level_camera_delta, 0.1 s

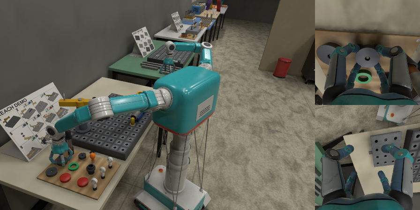R 131 688 1716, -1 100 0, -95 -1 -31, 80, tips 0 -47 123, 47 0 123, 0 47 123, -47 0 123. L -442 892 887, -1 100 0, -50 -1 86, 49, tips 0 31 123, 31 0 124, 0 -30 123, -31 0 123. Base. Camera 868, 4 50 86, 100 -7 0

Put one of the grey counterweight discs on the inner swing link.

R500500500500500500499i501500500m500500500r500500500 L500496500500500500484t500484494i478500491m500520492r521500491 B500500500
